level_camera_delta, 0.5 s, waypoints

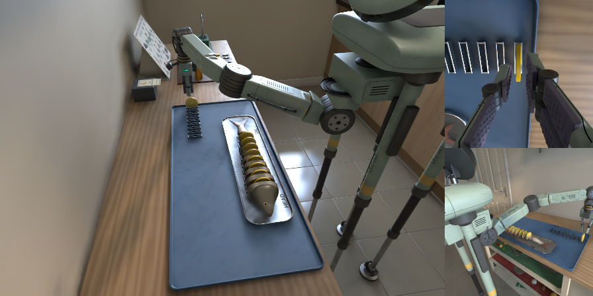R -172 600 1167, -1 100 1, -14 -1 99, 18. Base. Camera 700, -2 63 78, 100 2 0

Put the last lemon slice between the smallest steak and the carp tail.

R508531501500500500490
